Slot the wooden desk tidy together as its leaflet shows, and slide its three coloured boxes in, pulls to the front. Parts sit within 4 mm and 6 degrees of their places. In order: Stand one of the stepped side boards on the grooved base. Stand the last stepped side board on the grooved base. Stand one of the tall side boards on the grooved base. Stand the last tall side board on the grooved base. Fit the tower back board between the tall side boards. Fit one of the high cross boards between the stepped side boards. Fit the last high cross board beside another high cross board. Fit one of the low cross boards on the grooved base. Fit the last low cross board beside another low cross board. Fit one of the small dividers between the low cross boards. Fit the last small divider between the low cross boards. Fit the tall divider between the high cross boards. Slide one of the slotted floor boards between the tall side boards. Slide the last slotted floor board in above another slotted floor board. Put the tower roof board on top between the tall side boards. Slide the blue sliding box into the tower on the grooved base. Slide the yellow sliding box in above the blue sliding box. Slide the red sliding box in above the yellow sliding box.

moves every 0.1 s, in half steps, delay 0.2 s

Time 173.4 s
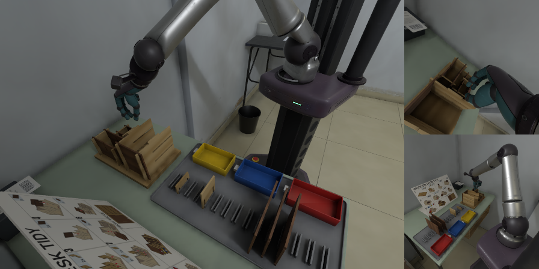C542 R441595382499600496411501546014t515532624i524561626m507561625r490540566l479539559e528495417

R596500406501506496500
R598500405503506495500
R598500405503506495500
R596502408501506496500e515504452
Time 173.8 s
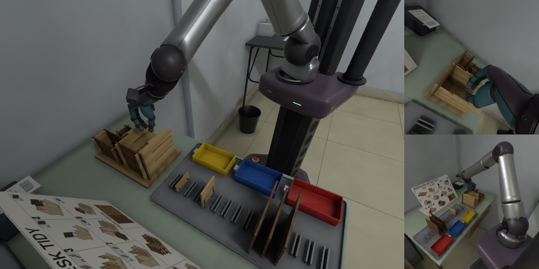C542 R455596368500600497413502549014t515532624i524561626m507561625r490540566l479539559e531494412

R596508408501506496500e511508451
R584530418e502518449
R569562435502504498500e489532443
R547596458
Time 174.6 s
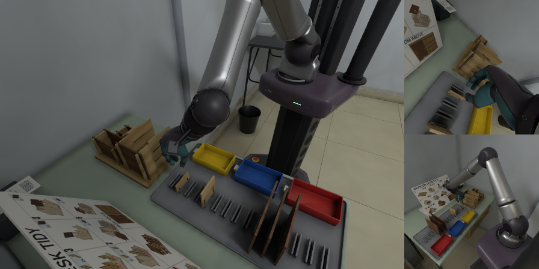C542 R478614345503600499416503553014t515532624i524561626m507561625r490540566l479539559e531502392

R503538504
hold
hold
hold
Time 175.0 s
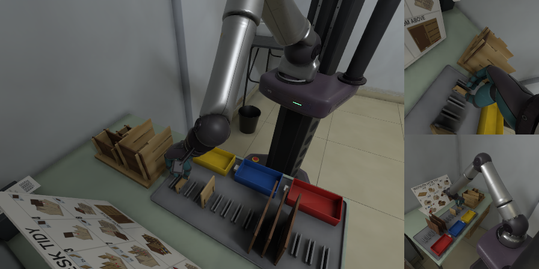C542 R478623345503600499416503553014t515532624i524561626m507561625r490540566l479539559e529507388

hold
hold
hold
R498498502
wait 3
R500510502e490510502
R500522500498502498500
R500528500
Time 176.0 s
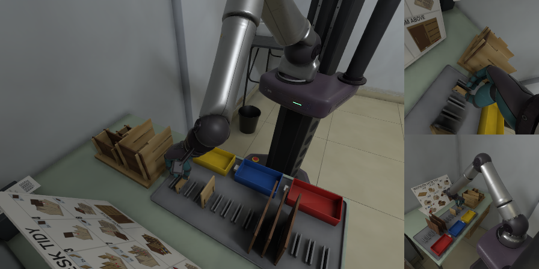C542 R478623345503600499415503553014t515532624i524561626m507561625r490540566l479539559e528507388

R500528500
R500524502
R502520502
R502514502
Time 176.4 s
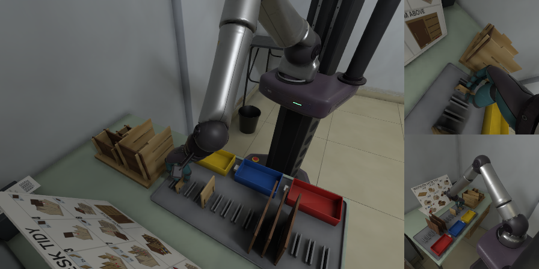C542 R478628344504600498416504554014t515532624i524561626m507561625r490540566l479539559e526510387

hold
hold
hold
Rt500504501i498497500m499497500
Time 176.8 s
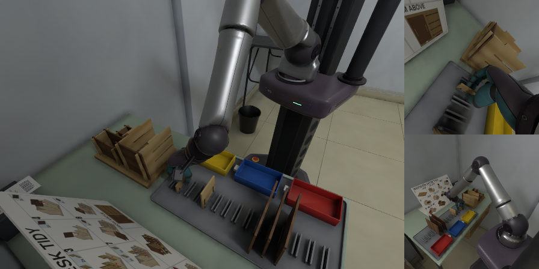C542 R478630344504600498416504554014t515532624i524561626m507561625r490540566l479539559e526511387

Rt500505500i498496499m499495498
Rt500507499i498496499m499495498
Rt501508498i499495498m499495498
Ri499496499m499496499
Rt501507499i500496499m499496499
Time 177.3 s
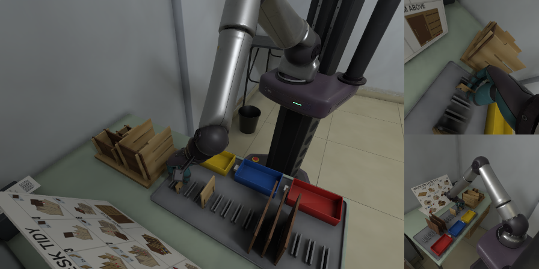C542 R478630344504600498416504554004t515538624i521557625m505556624r490540566l479539559e526511387

Ri500497500m499496499
Rt500508498m500495498
Rt501511497i500496499
Rt501513496i499494498m500494497
hold
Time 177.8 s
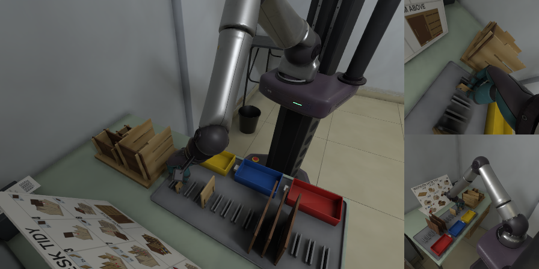C542 R478630344504600498416504554001t515539625i521555625m504555624r490540566l479539559e526511387

hold
R501482504
R501460504
R500428502
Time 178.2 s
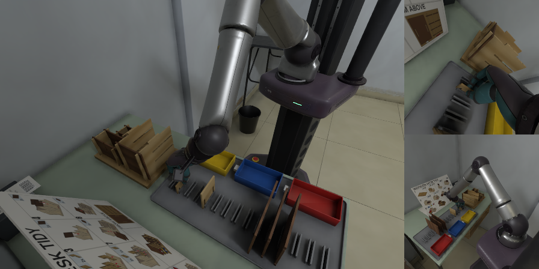C542 R478630344504600498416504554001t515539625i521555625m503555624r490540566l479539559e526511387

R500402502
R500386502e529444541
R500378502e529446545
R501376504e531448545
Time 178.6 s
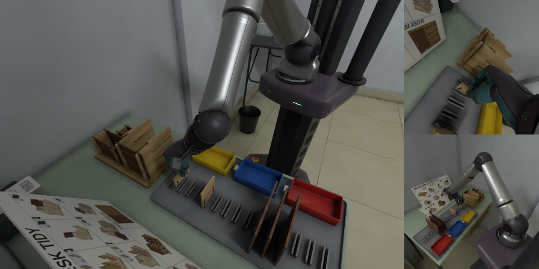C542 R478616344504600498416504554000t515540625i521555625m503554624r490540566l479539559e530503392

R500378502e534452540
R500394502e531462533
R500418502e523472524
R500448502
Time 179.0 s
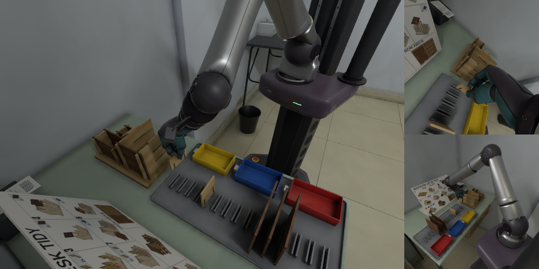C542 R478596344504600498416504554000t515540625i521555625m503554624r490540566l479539559e536495399

hold
hold
hold
hold
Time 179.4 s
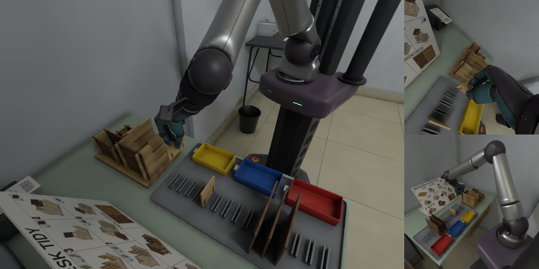C542 R478590344504600498416504554000t515540625i521555625m503554624r490540566l479539559e538493400

R483498520500498500500
R463498542
R438498569500496502500
R420498589498496502500
R408498600498496502500e479498551
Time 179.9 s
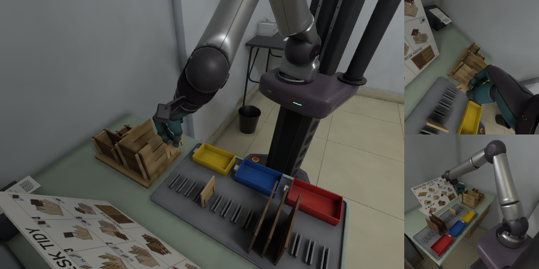C542 R475590348504600498416504553000t515540625i521555625m503554624r490540566l479539559e537492403

R403496607498496502500e476500554
R401496607498496502500e474504554
R403496607498496502500e476508552
R403496607498496502500e473512550
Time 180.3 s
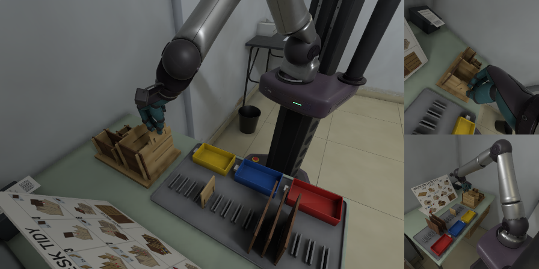C542 R460590364503600498414504551000t515540625i521555625m503554624r490540566l479539559e534492411

R403496607496496503500e471516549
R403498607498496502500e469518549
R404502604499496504500e465524548
R413528595499496504500
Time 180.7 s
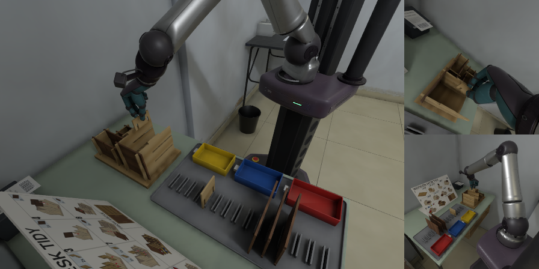C542 R444589381502600496413504549000t515540625i521555625m503554624r490540566l479539559e529494420

R428558579498496502500
R454596554
R475616529
R494612509
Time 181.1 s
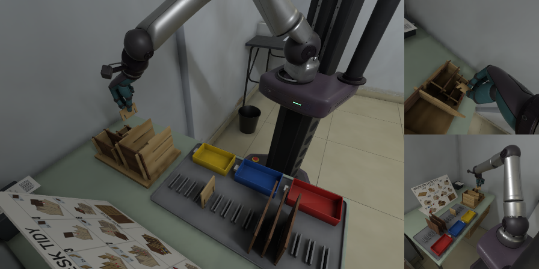C542 R429595396501600496412503547000t515540625i521555625m503554624r490540566l479539559e522501425

R500592502
R502556502e480526490
Re489514496
R502508502500500502500
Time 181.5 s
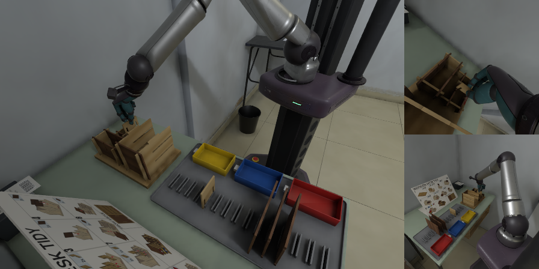C542 R427612398501600496412503547000t515540625i521555625m503554624r490540566l479539559e516508422

hold
hold
hold
R502500500
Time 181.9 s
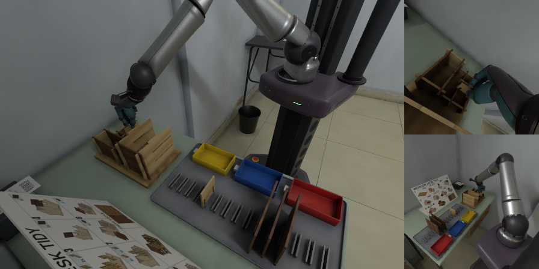C542 R427615398501600496412503547000t515540625i521555625m503554624r490540566l479539559e515508422

R502506502498498500500
R502518502
R502528502
R502532500500498500500
R502526500
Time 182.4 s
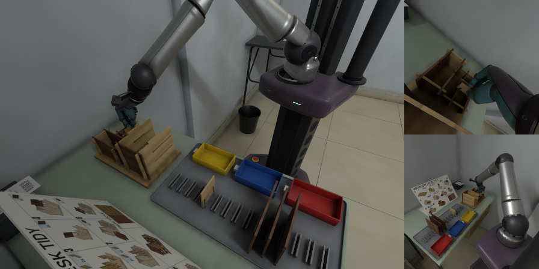C542 R427616398501600495411503546000t515540625i521555625m503554624r490540566l479539559e515508422

R502516502
R502508502
hold
hold
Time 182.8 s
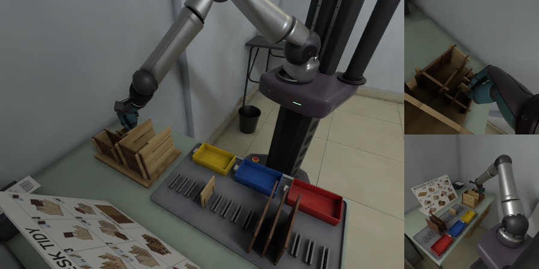C542 R427621398501600495411503545000t515540625i521555625m503554624r490540566l479539559e514511420

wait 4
R502498500
hold
hold
R502500500
R500502502
R500504502
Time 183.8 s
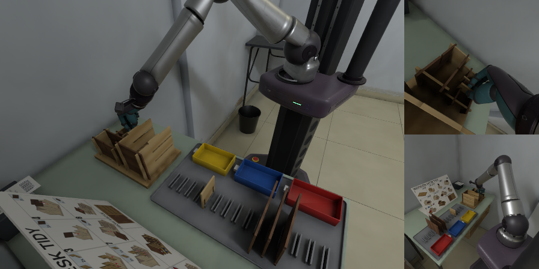C542 R427621398501600495411503545000t515540625i521555625m503554624r490540566l479539559e513511420

R500504502
hold
R504500499
R506500499
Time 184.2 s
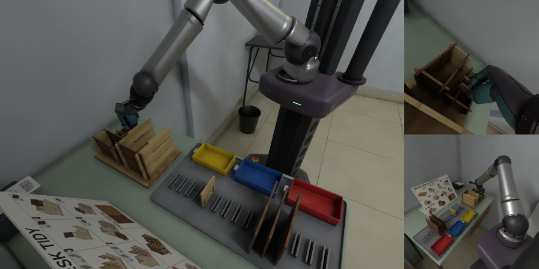C542 R427622398501600495411503545000t515540625i521555625m503554624r490540566l479539559e513512420

R508500500
R506500501t500505498m501495498
R502500502t500507497i500494498m501494497
R498500500
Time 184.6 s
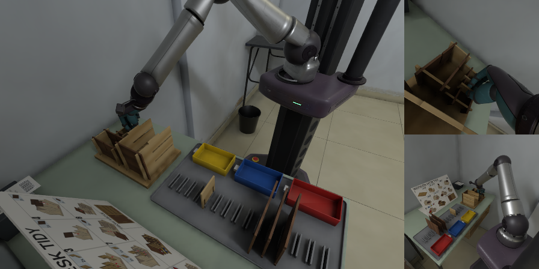C542 R428622398501600495411503545001t515539625i521555625m503554624r490540566l479539559e513511420

Rt500511496i500494498m501494497
R498500500t501515495i500494498m501494497
R500500500
hold
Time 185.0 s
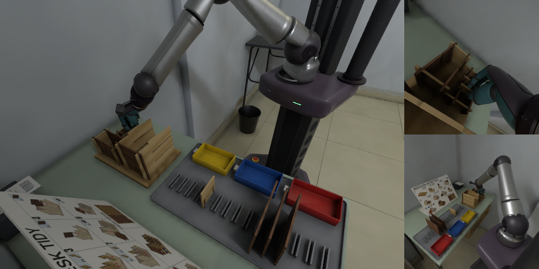C542 R428623398501600495411503545000t515538624i521554625m504553623r490540566l479539559e513512420

R502500502
hold
hold
hold
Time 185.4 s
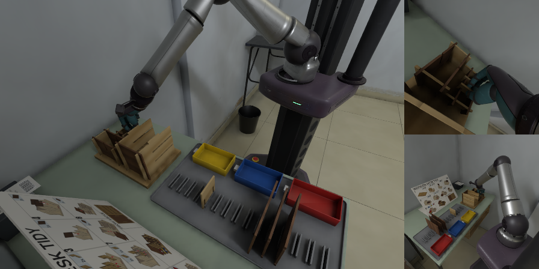C542 R427623398501600495411503545000t515539624i522555625m504553623r490540566l479539559e513512420

R502512502498500498500
R500524502e487518509
R500526502e487520507
R500520502e491516504
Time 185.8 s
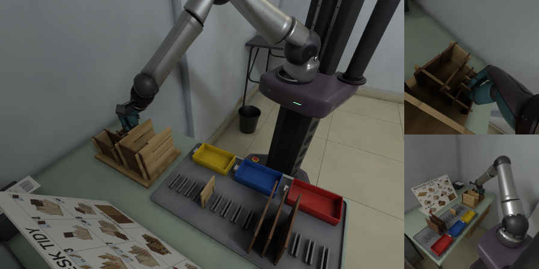C542 R428624398501600495411504545000t515539624i522555625m504553623r490540566l479539559e512513420

R502510502e496508501
Re498504500
hold
hold
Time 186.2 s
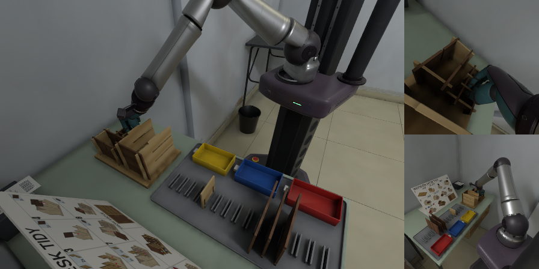C542 R427627398501600494411504545000t515539624i522555625m504553623r490540566l479539559e511515421

hold
Rt498495500i500503500m500503500
Rt499497499
Ri499503500m500503500
Rt500497499i500503500m500504500
Rt499498500i500502500
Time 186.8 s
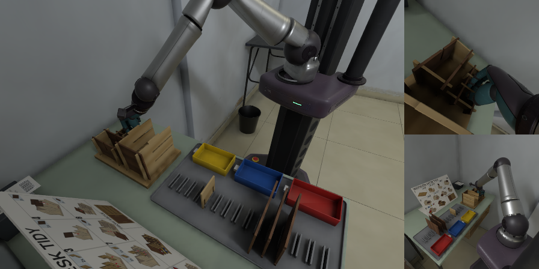C542 R428627398501600494411504545004t515536624i522557625m504554623r490540566l479539559e511515421

Rt499499501i501501500m500504501
Rt499501501m500505502
Ri500499500m500504502
Rt500501500m500503502
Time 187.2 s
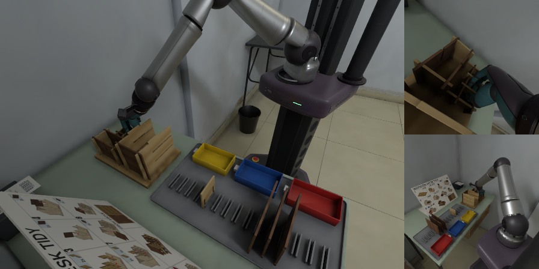C542 R428627398501600494411504545008t514534624i522559625m504555622r490540566l479539559e511515420

hold
Rm499502502
Rm499503502
hold
Rm500504501
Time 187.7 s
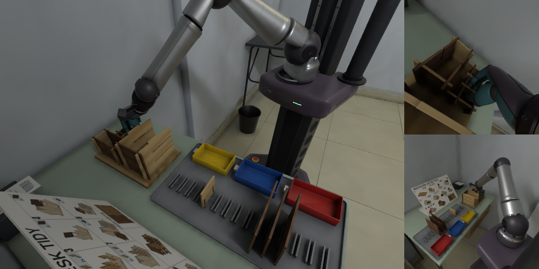C542 R428627398501600494411504545006t514535624i522558625m504555624r490540566l479539559e511515420

Rt500499500i499501500m500503500
hold
Rm500503500
Rm500503500
Rm500503500
Rm500503500
Rm500504500
hold
Rm500505502
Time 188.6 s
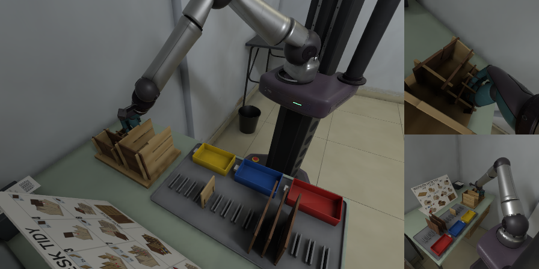C542 R428627398501600495411504545007t513534624i521559625m504555621r490540566l479539559e511515420

Rm499506503
hold
Rm499506503
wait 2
R499476504t502498500i503502500m502506503
R499448504m502507503
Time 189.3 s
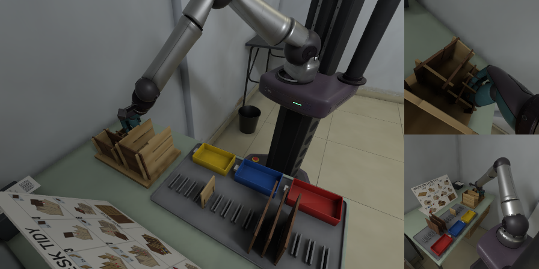C542 R428627398501600495411504545008t513535624i521559625m504556623r490540566l479539559e511515420

R498408502t501498500m502508503
R502382500m502503501
R504364499m501499500
R509364494e547444530
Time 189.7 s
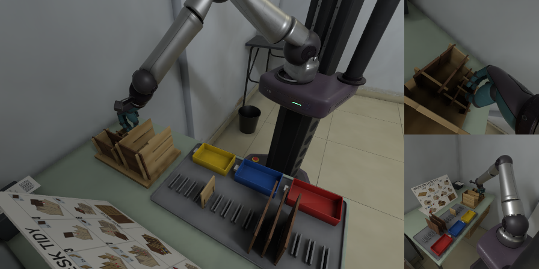C542 R427616398501600494411504546015t515532624i523561625m506564626r490540566l479539559e515508423

R528380476e548446515
R554406453e550448496
R578446430502502500500e548454472
R593478414e543464459
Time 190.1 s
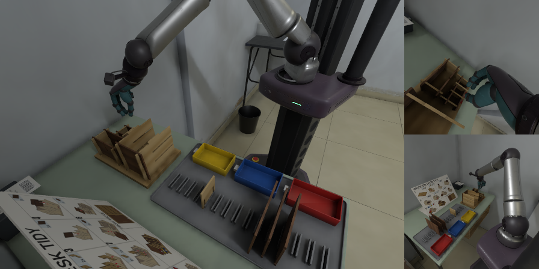C542 R431596395501600494411504545014t515532624i524561625m507562626r490540566l479539559e523499426

R600502407502504500500e537474450
R604510406502504500500e533480449
R604512406504504499500e530484447
R604512408504504499500e526488448
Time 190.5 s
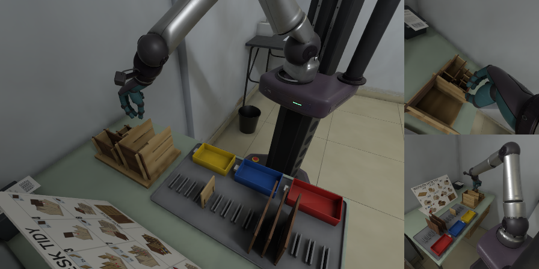C542 R446594380501600495412503547014t515532624i524561625m507562626r490540566l479539559e530493418

R606514406502504500500e524494446
R604514406502504500500e522498447
R604514406502504500500e520502445
R604514408502504500500e517506444
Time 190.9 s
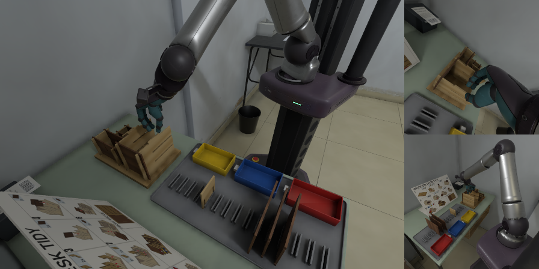C542 R461596367501600497413502549014t515532624i524561625m507562626r490540566l479539559e534492412

R604514408502504500500e517510442
R606512406502504502500e515514440
R604514406502504502500
R602518408504504499500
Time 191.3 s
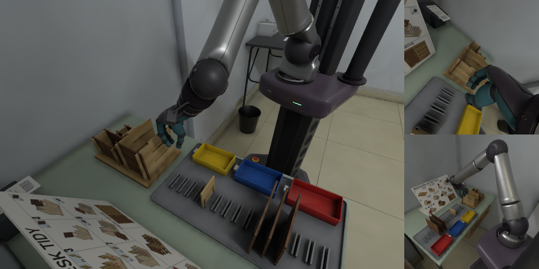C542 R480598349500600498414501551014t515532624i524561625m507562626r490540566l479539559e538493401

R594538416
R580560429502502500500
R554574455
R530572478e485542454
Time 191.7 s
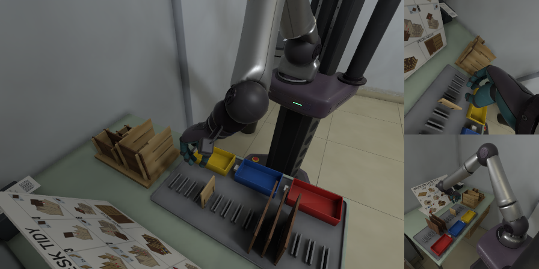C542 R495604335500600500415500553014t515532624i524561625m507562626r490540566l479539559e540497389

R511548494
hold
R500508502
hold
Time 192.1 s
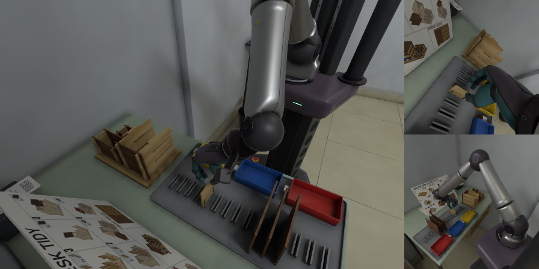C542 R499613331500600500415500553014t515532624i524561625m507562626r490540566l479539559e538502383

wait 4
R499498504
hold
hold
R499510504500502500500
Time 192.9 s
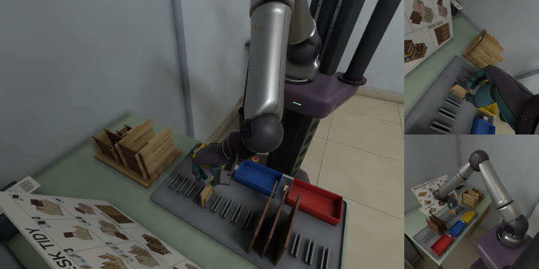C542 R499614331500600500415500553014t515532624i524561625m507562626r490540566l479539559e538503383

R498522502
R498530502
R498528502
R500524502
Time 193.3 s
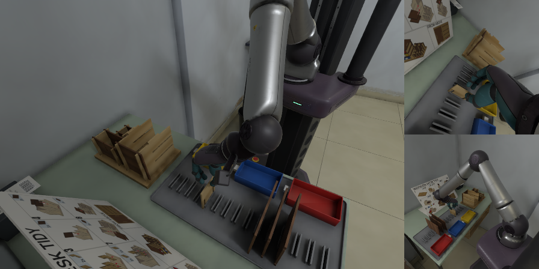C542 R499616332500600500416500554014t515532624i524561625m507562626r490540566l479539559e537504382

R500520502
hold
R500506502
hold
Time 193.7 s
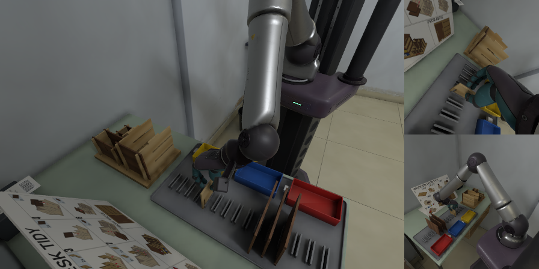C542 R499620332500600500416500554014t515532624i524561625m507562626r490540566l479539559e536506380

hold
Rt500504500i498497500m499497500
Rt500506500m499495498
Rt500506500m499494498
Rt501508499i499496499m499495498
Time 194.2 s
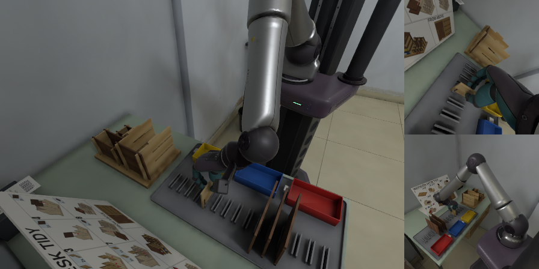C542 R499621332500600500416500554011t515534624i522560625m506560626r490540566l479539559e536506380

Ri499496499m499495499
Rt501508498i500496499m499495498
Rt502511496i500496499m499495497
Rt502513496i500496499m500494497
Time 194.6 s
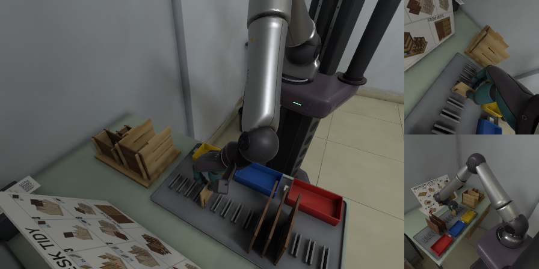C542 R499621331500600500416500554001t515539624i521556625m504556624r490540566l479539559e536506380

Rm500494497
Rt501513495i500495499
Rt501514495i500494498
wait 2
R500482502
R500460502
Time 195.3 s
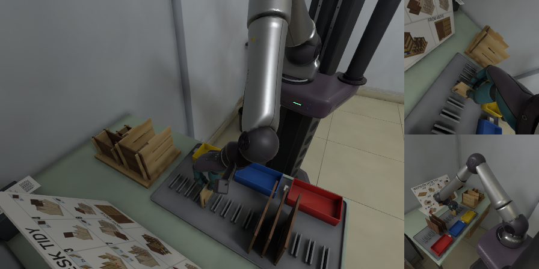C542 R499621331500600500416500554000t515541624i522556625m504556624r490540566l479539559e536506380

R500428502
R501402504e520456539
R501384504e523450546
R501378504e526452548
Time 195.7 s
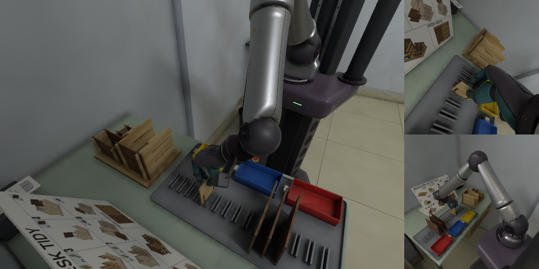C542 R499611331500600500416500554000t515541624i522556625m504556624r490540566l479539559e539501384

R500376502e529454543
R500378502e530458539
R500394502e527466533
R501416504e521476524
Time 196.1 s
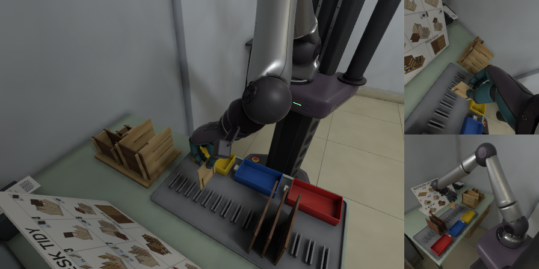C542 R499591331500600500416500554000t515541624i522556625m504556624r490540566l479539559e544493392

R501448504
hold
hold
hold
